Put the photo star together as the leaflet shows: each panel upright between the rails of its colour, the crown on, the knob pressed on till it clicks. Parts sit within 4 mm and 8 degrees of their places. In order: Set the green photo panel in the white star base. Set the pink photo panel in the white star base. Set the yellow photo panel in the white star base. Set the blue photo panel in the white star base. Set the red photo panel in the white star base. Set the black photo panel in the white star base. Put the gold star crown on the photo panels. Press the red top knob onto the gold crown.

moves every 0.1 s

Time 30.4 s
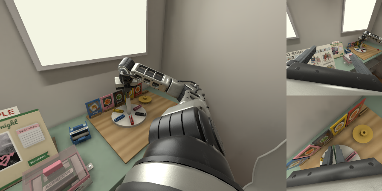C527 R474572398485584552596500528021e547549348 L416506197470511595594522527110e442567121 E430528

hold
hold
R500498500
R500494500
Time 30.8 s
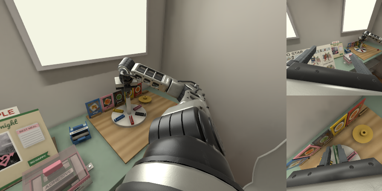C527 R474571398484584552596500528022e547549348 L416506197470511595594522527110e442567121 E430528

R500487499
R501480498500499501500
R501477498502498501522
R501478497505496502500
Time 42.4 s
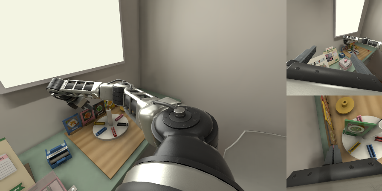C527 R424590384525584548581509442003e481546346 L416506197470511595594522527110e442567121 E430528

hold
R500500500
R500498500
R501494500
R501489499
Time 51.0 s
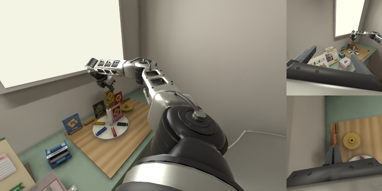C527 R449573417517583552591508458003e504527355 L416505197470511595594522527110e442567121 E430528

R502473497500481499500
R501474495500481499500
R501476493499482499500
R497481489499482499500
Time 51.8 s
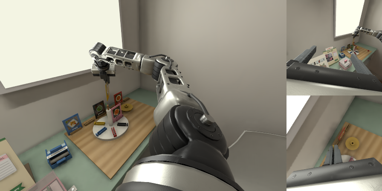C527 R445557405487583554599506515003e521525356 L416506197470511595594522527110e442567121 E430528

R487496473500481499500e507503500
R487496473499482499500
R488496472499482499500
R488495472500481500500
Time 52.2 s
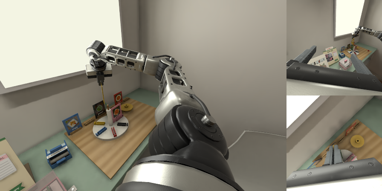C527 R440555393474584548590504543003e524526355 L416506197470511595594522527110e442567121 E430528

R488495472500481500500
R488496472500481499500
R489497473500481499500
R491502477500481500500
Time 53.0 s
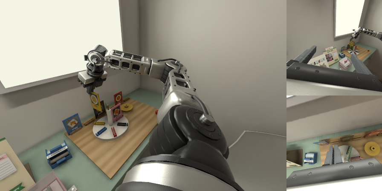C527 R432560374452584527551502586003e529529355 L416506197470511595594522527110e442567121 E430528

R500528498500482500500
R501528498500481500500
R501528498501481500500
R501527498501483500500
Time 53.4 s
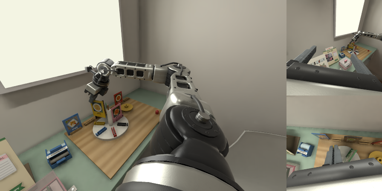C527 R432572373447584513525501597003e533532354 L416506197470511595594522527110e442567121 E430528

R501524498500484500500
R501517499500488500500
R500511499501493500500
R500505499
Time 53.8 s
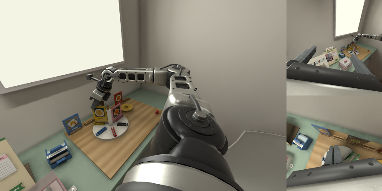C527 R432581373445583504507500600003e533533354 L416506197470511595594522527110e442567121 E430528

R500501500500499499500
hold
hold
R500501499
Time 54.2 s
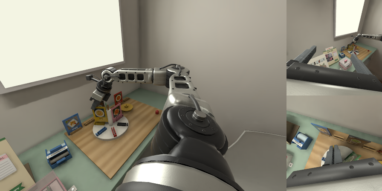C527 R433581373446584503506500600003e533533354 L416506197470511595594522527110e442567121 E430528

R501502499500500501500
R501504499
R501506499
R500509500
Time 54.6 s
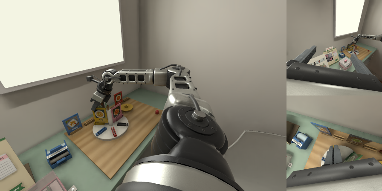C527 R433583372445583503506500600003e533533354 L416506197470511595594522527110e442567121 E430528

R500510500
R500508500500499500500
R500504500
R500502500
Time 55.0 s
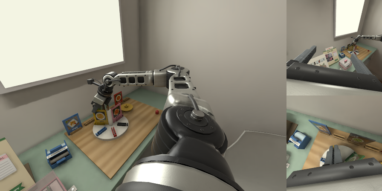C527 R433586372445583503505500600003e533533354 L416506197470511595594522527110e442567121 E430528

hold
hold
R500501500500500500519
hold
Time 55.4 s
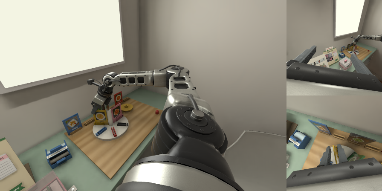C527 R433586372445583503505500600022e533533354 L416506197470511595594522527110e442567121 E430528

R500500500
hold
R500499500
R501496500
R501491500
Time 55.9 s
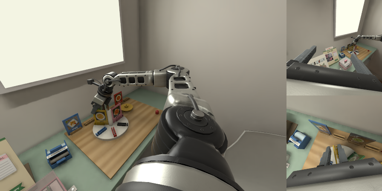C527 R433586372445583503505500600022e533533354 L416506197470511595594522527110e442567121 E430528

R501484500500501500500
R500479500500502500522
R499480500500504500500
R497485499500507501500
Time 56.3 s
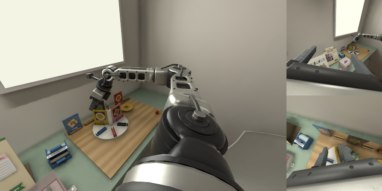C527 R433578372445583505508500600044e534533354 L416506197470511595594522527110e442567121 E430528

R494492498500512501500
R492497499500516501500
R491500499500517501500
R491501499500517502500
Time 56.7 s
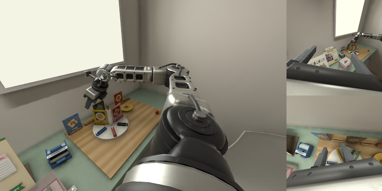C527 R430576372446582517530500595044e531532355 L416506197470511595594522527110e442567121 E430528

R491502498501517502500e488494502 Le500501500
R491502499501518501500
R491501499500518501500
R492503498500518501500
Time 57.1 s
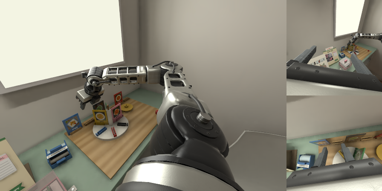C527 R426576371451581531554501584044e525530356 L416506197470511595594522527110e442567121 E430528

R492502499501518501500
R493501498501518501500
R493501498500518502500
R493502498500518502500
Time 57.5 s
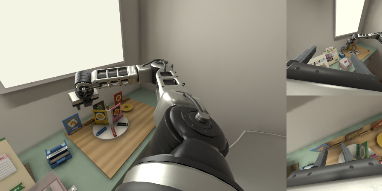C527 R422577370459580544575502566044e516528356 L416506197470511595594522527110e442567121 E430528

R493502499501518501500
R492501498501518501500
R493502497501517501500
R493502498501517500500
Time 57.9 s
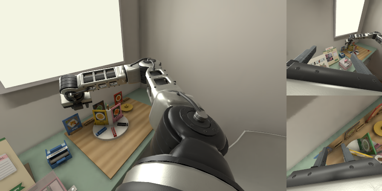C527 R419578369471579555590503543044e505527355 L416506197470511595594522527110e442567121 E430528

R493501498501518500500
R493502497501518501500e473496493
R494502497501517501500e474496492
R494501497502517501500e474498491
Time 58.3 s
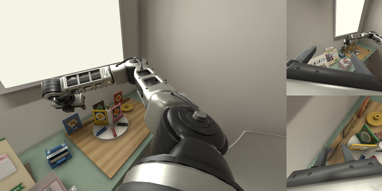C527 R416579368487578562598503517044e493525352 L416506197470511595594522527110e442567121 E430528

R494502496501518500500e472499489
R493501497501518500500
R493501497501517500500
R494502496502517500500
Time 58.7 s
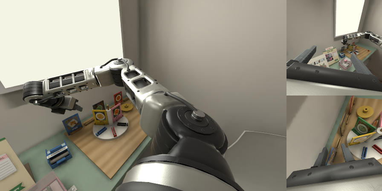C527 R413579367504577564599503490044e481525347 L416506197470511595594522527110e442567121 E430528

R494502496502517500500
R494501495501517500500
R494501495501517501500
R493502495502517500500
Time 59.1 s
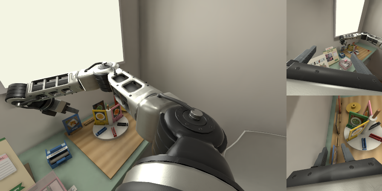C527 R411580365521575562593504464044e470527340 L416506197470511595594522527110e442567121 E430528

R494502495502516500500
R495501496501514500500
R497500497501511500500
R497500497501506500500
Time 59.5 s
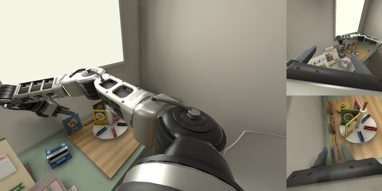C527 R408581363533574558584505446044e461530332 L416506197470511595594522527110e442567121 E430528

R499501499500503500500
hold
R500500500
hold
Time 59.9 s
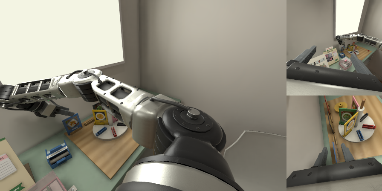C527 R408581363536574557581505442044e460530331 L416506197470511595594522527110e442567121 E430528

hold
hold
R500503501500500500482
R500508501
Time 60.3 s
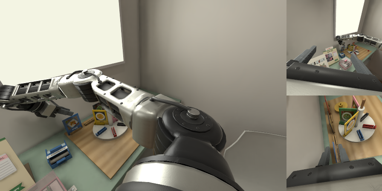C527 R408582363536574557581505442026e460531331 L416506197470511595594522527110e442567121 E430528

R501514501500499501500
R501517502
R501518503
R501516502
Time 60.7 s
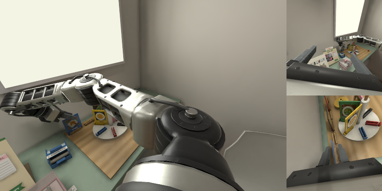C527 R409589364535574557582505443026e460534332 L416506197470511595594522527110e442567121 E430528

R501511501
R500507501
R500504501
hold
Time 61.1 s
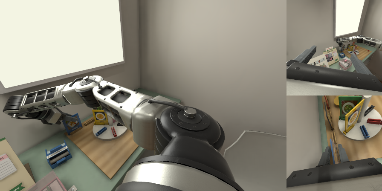C527 R409592364535574557582505443026e460536331 L416506197470511595594522527110e442567121 E430528

hold
R500500500500500500474
hold
hold
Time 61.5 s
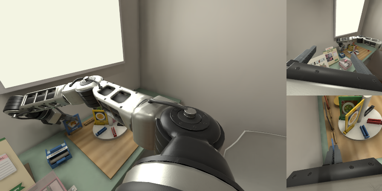C527 R409592364535574557582506443003e460536331 L416506197470511595594522527110e442567121 E430528

hold
R500499500
R500497500
R500493499
R501488499
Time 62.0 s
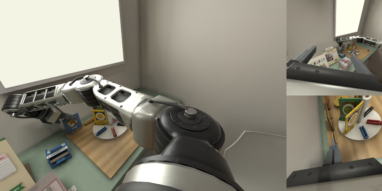C527 R409590364535574557582506443003e460535331 L416506197470511595594522527110e442567121 E430528

R503483499
R508479497
R514477494
R525482494499499499500e523478519
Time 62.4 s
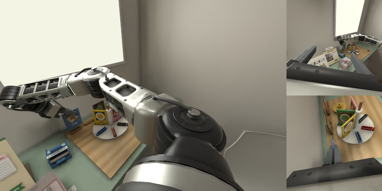C527 R413581362534575557582506443003e465530336 L416506197470511595594522527110e442567121 E430528

R537489496499499498500e530474522
R547499499499500497500e537481524
R552507501498500497500
R551509502
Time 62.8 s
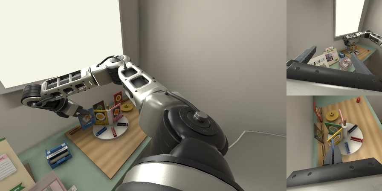C527 R434581362535574557583502445003e480522346 L416506197470511595594522527110e442567121 E430528

R546508502499500498500
R534506501499499498500
R521505501
R510502500
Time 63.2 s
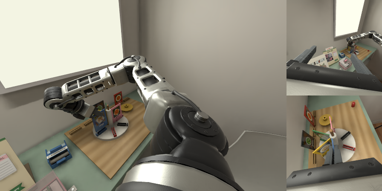C527 R447583362536574556584501446003e493524352 L416506197470511595594522527110e442567121 E430528

hold
R500500500
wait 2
R500501501
R501502501
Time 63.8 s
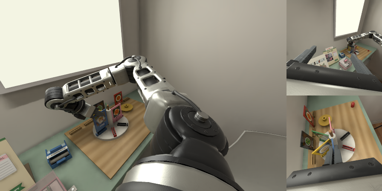C527 R447583362536574556584500446003e494524352 L416506197470511595594522527110e442567121 E430528

R501504502500501500500
R501506502
R501509501
R500510500
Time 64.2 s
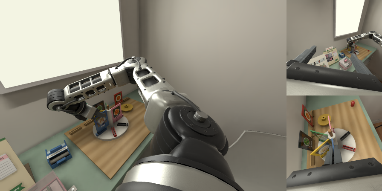C527 R448586363537574556583500445003e494525352 L416506197470511595594522527110e442567121 E430528

R500508500
R500505500
R500503500
hold
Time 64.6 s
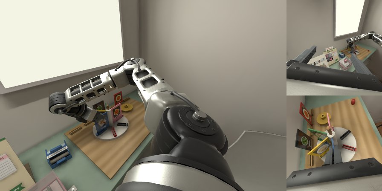C527 R448589363537574556583500445003e493526352 L416506197470511595594522527110e442567121 E430528

hold
R500500500500500500519
hold
hold
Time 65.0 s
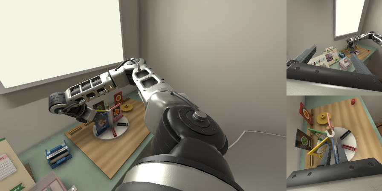C527 R448589363537574556583500445022e494526352 L416506197470511595594522527110e442567121 E430528

R500500500
R500498500
R500494500
R499487499
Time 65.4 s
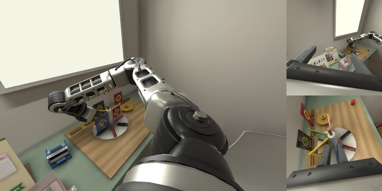C527 R448587363537574556583500445022e494526352 L416506197470511595594522527110e442567121 E430528

R498480499
R493476503500500500522
R486476508
R482480517
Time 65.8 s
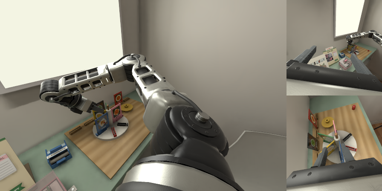C527 R443577365537574556583500445044e493522352 L416506197470511595594522527110e442567121 E430528

R483486527
R490493535502500500500e497497498
R501500542503500500500e503499501
R509505547503501500500e508502503
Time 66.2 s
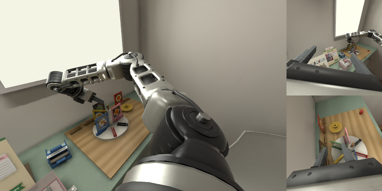C527 R440574379537573557583501444044e491521351 L416506197470511595594522527110e442567121 E430528

R513507549504501499500
R515508550504500499500
R515508550504500499500
R516508550504501500500
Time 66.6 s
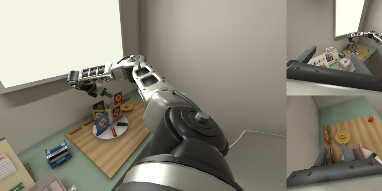C527 R447577404540569561582503443044e494524352 L416505197470511595594522527110e442567121 E430528

R515508550504500500500
R514507548504500499500
R513507544504500499500
R511506535503500499500
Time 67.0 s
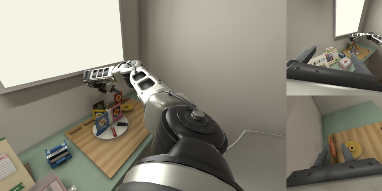C527 R454580424541565563582505442044e491528352 L416505197470511595594522527110e442567121 E430528

R507504524502500500500
R503502513502500500500
hold
hold
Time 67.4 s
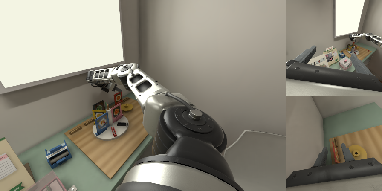C527 R455581429541564564581505442044e489530351 L416505197470511595594522527110e442567121 E430528

hold
hold
R501503501500500500482
R501507503
R501512504500499500500
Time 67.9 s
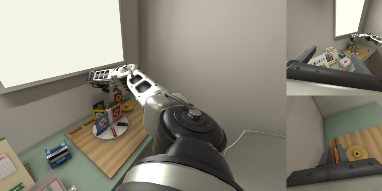C527 R455583430541564565582505442026e488531351 L416505197470511595594522527110e442567121 E430528

R501516503
R502517503
R501516503
R500511502
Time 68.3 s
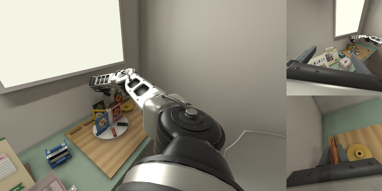C527 R456589431541564565582505443026e487535350 L416505197470511595594522527110e442567121 E430528

R500507501
hold
hold
R500500500500500500474
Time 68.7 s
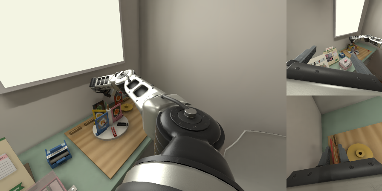C527 R456591431541564565582506443026e486536350 L416505197470511595594522527110e442567121 E430528

hold
hold
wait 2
R500497500
R500494500
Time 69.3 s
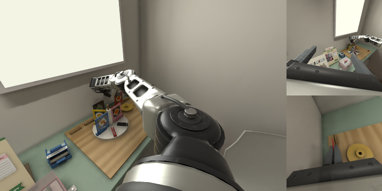C527 R456591431541564565582506443003e486536350 L416505197470511595594522527110e442567121 E430528

R501489500
R502484499
R505477497500498500500
R509472494500495500500e530477510
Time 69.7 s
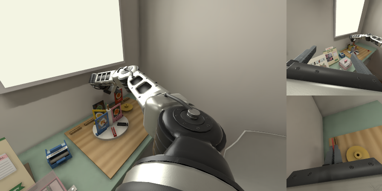C527 R457584430540564566583505444003e491532352 L416505197470511595594522527110e442567121 E430528

R515467490500492500500
R519463486499489499500
R522461484499488499500
R522461482500487499500
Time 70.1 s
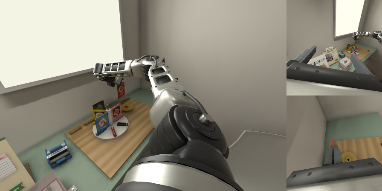C527 R464568425529564571591505458003e513524356 L416505197470511595594522527110e442567121 E430528

R519466478500487499500
R513473473499487499500
R505485465499487499500
R499496457500487499500
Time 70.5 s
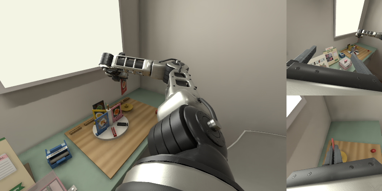C527 R470556412514564575597504478003e532530354 L416505197470511595594522527110e442567121 E430528

R494502453500487499500
R492505451500487499500
R491506450500487499500
R492507449499487499500
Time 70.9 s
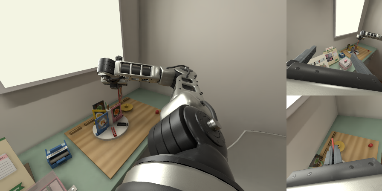C527 R467557390499563577600503498003e538534353 L416505197470511595594522527110e442567121 E430528

R491507449499487498500
R491507449499487498500
R491509452499487499500
R491514458500487499500
